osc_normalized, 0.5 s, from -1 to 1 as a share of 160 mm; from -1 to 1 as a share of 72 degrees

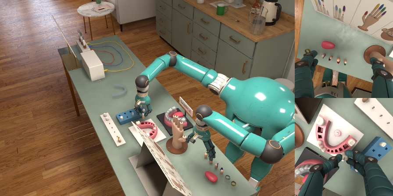R 407 -506 943, 0 -2 -100, 36 -93 2, 6, tips 0 -12 146, 12 11 146, -12 13 147. L 431 -86 990, 0 0 -100, 0 -100 0, 126, tips 0 75 145, 12 -74 147, -12 -74 147. Base. Camera 1205 396 2039, -53 -57 -63, -71 70 -4

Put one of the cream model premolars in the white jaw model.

[0.078, 0.495, -0.035, 0.000, 0.002, 0.147, 1.00, 0.000, 0.000, 0.000, 0.000, 0.000, 0.000, 0.000, 0.000, 0.000, 0.000, 0.000, 0.000, 0.000, 0.000, 0.000, -1.00, 0.000, 0.000, 0.000, 0.000, 0.000, 0.000, 0.000, 0.000, 0.000, 0.000, 0.000, 0.000]
